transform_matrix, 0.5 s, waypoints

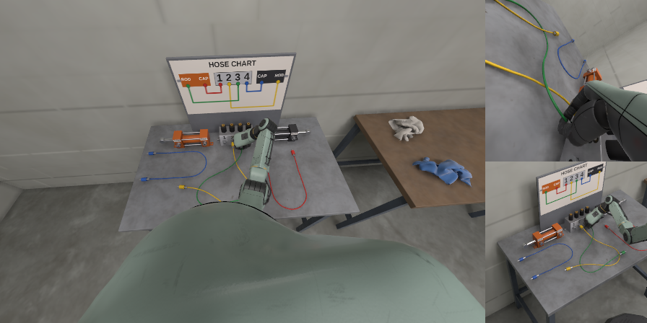R 663 -227 45, 33 -9 -94, 27 96 0, 0, tips 22 48 146, 24 59 148, 8 51 82, -13 49 73. Base. Head -20 57. Camera 95 -24 831, 51 -19 -84, -35 -94 0
matrix: -0.907 0.267 0.325 0.663 0.252 0.964 -0.089 -0.227 -0.337 0.001 -0.941 0.045; gripper: 0.000; thumb: 0.022 0.048 0.146; index: 0.024 0.059 0.148; middle: 0.008 0.051 0.082; ring: -0.013 0.049 0.073
base: 0.000 0.000 0.000
head: -0.354 1.002

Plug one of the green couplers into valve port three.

matrix: -0.905 0.266 0.331 0.676 0.250 0.964 -0.092 -0.233 -0.344 0.000 -0.939 0.051; thumb: 0.023 0.070 0.137; index: 0.027 0.039 0.137; middle: 0.008 0.053 0.077; ring: -0.013 0.050 0.069
